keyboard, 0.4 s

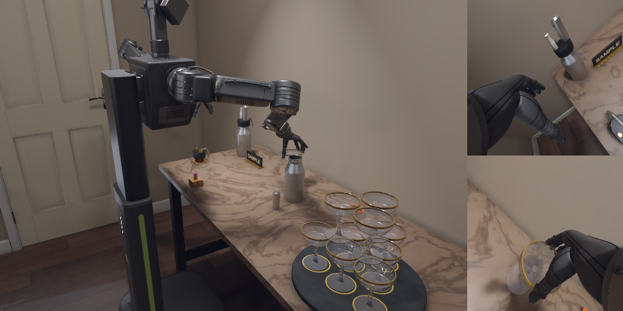R 245 530 1422, 6 100 4, 83 -7 55, 81, tips 5 -12 102, 19 90 104, 2 88 104, -13 83 102, -24 97 79. L -171 443 1808, 0 100 0, -87 0 -49, 81, tips 13 10 103, 18 -89 104, 3 -90 105, -11 -90 102, -24 -88 86. Base. Camera 675, -1 35 94, 100 2 0

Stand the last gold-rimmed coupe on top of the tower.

R> d34 r81 s34 e5 x7
